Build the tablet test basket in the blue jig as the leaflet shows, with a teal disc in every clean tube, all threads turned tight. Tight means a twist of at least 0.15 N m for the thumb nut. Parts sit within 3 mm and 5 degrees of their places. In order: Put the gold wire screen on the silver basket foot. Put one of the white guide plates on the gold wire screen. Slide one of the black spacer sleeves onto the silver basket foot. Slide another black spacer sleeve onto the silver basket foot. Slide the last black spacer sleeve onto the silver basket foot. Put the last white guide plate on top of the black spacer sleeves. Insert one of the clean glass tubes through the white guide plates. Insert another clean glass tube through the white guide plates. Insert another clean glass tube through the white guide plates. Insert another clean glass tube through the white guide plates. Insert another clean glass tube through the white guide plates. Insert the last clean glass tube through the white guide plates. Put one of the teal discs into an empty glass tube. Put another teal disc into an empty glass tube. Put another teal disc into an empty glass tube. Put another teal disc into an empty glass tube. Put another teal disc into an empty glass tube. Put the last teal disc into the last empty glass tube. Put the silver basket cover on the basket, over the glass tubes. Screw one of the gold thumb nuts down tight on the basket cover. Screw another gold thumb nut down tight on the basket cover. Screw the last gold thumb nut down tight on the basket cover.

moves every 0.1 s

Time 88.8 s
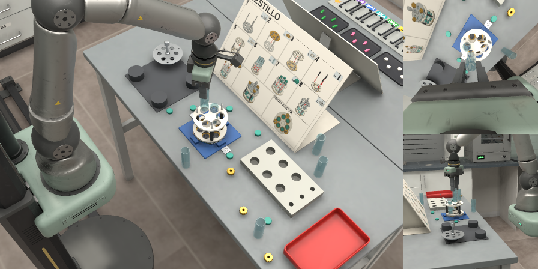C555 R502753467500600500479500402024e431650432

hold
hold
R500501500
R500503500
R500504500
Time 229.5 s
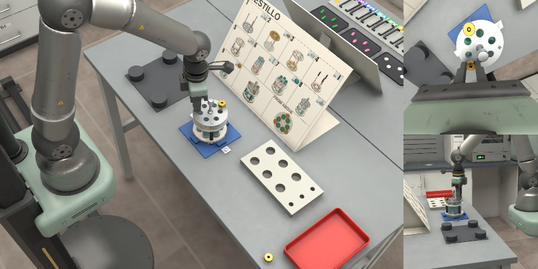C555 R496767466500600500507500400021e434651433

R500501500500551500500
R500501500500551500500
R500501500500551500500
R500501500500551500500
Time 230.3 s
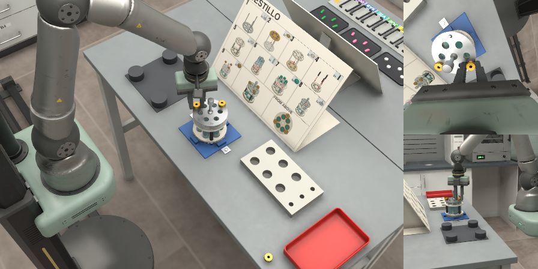C555 R496767466500600500400500493021e433651436

R500501500500551500500
R500501500500551500500
R500501500499547500500
R500501500499541500500
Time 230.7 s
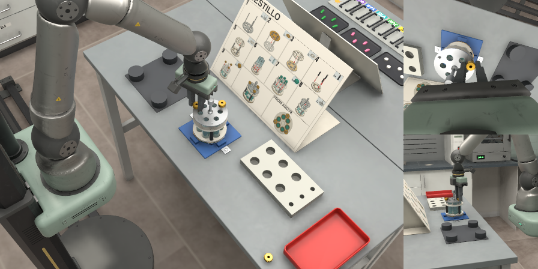C555 R496767466500600500422500562021e432651438

R500501500500529500500
hold
R500501500500502500500
hold
hold
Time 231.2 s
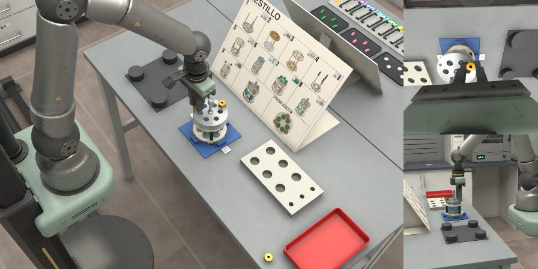C555 R496767466500600500435500576021e431651439

R500501500500483500510
R500501500500464500505
R500500500500453500500
R500499500500446500500
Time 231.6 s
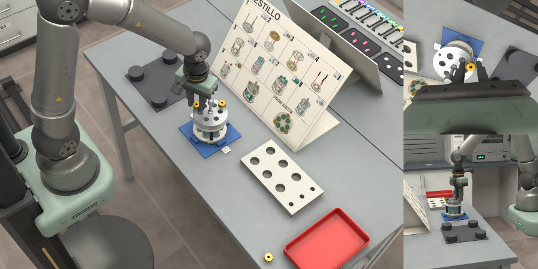C555 R496767466500600500408500539026e432651438

R500500500500443500500
R501500500500443500500
R500500500500443500500
R500500500500443500500
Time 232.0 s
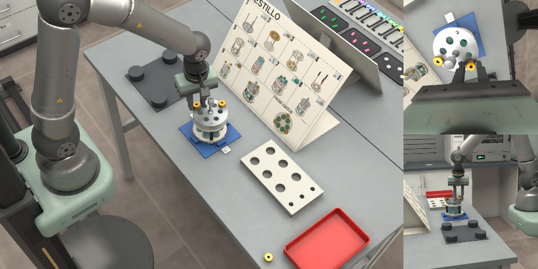C555 R496767466500600500411500454026e433651436

R500500500500443500500
R500500500500443501500
R500500500500443501500
R500500500500444500500
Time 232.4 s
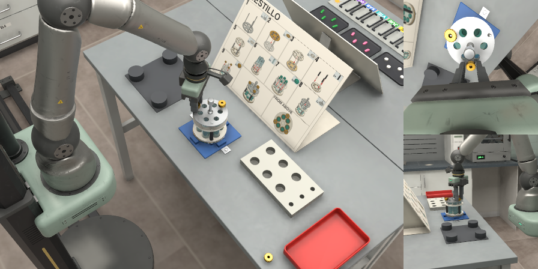C555 R496767466500600500479500402026e434651434

R500500500500444500500
R500500500500443500500
R500500500500443500500
R500500500500443500500e504500492
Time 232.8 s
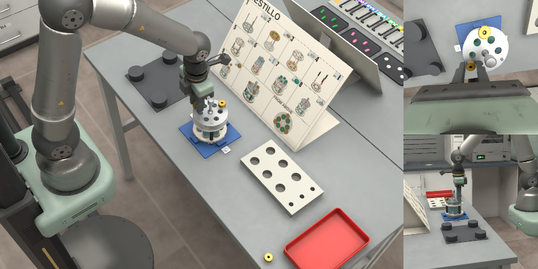C555 R496767466500600500561500421026e435651432

R500500500500443500500
R500500500500443500500
R499500500500443500500
R500500500500443500500
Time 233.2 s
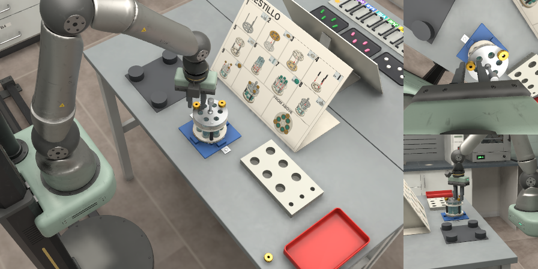C555 R496767466500600500600500497026e436651430

R500500500500443500500
R500500500500443500500
R500500500500443500500
R500500500500443500500
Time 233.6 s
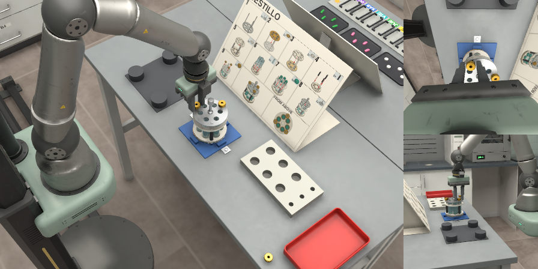C555 R496767466500600500566500575026e437651428

R500500500500443500500
R500500500500444500500
R501500500500451500500
R501500500500463500490
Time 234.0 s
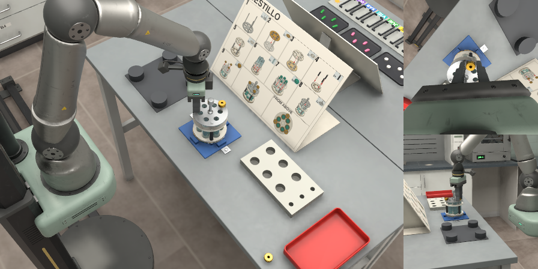C555 R496767466500600500490500599026e438651426

R500500500500493500500
R499500500500524500500
R499500500500543500500
R500500500500551500494
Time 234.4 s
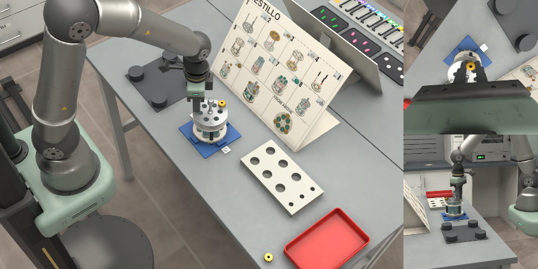C555 R496767466500600500512500599021e438651427

R500500500500554500500
R500500500500555500500
R500500500500554499500
R500500501500554499500
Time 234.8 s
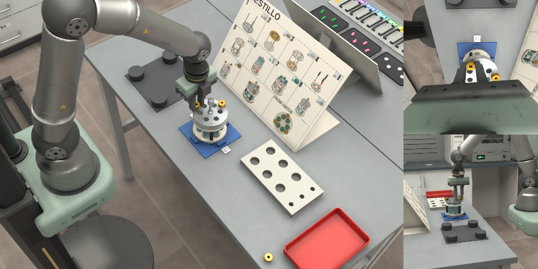C555 R496767465500600500582500558021e437651429

R500500501500554500500
R500500501500554500500
R500500500500554500500
R500500500500554500500
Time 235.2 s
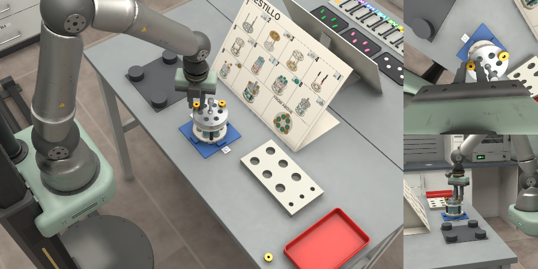C555 R496767465500600500598500479021e436651431

R500500500500555500500
R501500500500555500500
R501500500500554500500
R501500500500554499500
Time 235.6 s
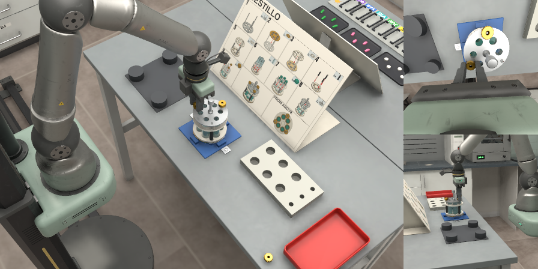C555 R496767466499600500549500413021e435651432

R500500500500554499500
R500500500500554500500
R501500499500554500500
R501500499500554500500
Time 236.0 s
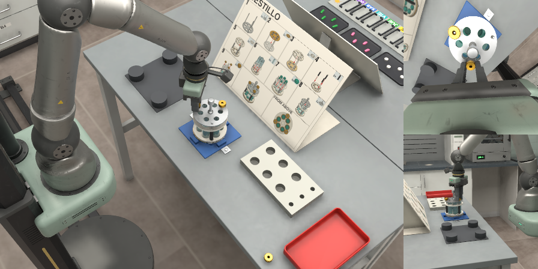C555 R496767466500600500469500405021e434651434

R500500499500554500500
R500500500500555500500
R500500500500554500500
R500500500500554500500
